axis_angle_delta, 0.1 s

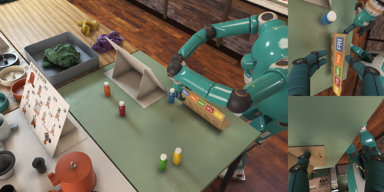R 400 64 24, -60 24 -76, -46 -88 9, 126, tips 0 -74 146, 12 74 147, -12 74 147. L 471 235 165, -29 -37 -88, -55 -69 47, 47, tips 0 32 146, 12 -32 147, -12 -32 147. Base. Camera 509 1200 1052, 13 -70 -70, -98 -19 1

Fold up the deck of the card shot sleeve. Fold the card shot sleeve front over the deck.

right position: -0.1 -0.1 -0.6; rotation: -0.92 0.40 -0.03 2.2; gripper: 12.6; thumb: 0.0 0.2 0.1; index: 0.0 0.0 0.0; middle: 0.0 0.0 0.0
left position: 0.1 0.0 -0.3; rotation: 0.90 -0.43 0.01 0.3; thumb: 0.0 0.0 0.0; index: 0.0 0.0 0.0; middle: 0.0 0.0 0.0
base: 0.0 0.0 0.0
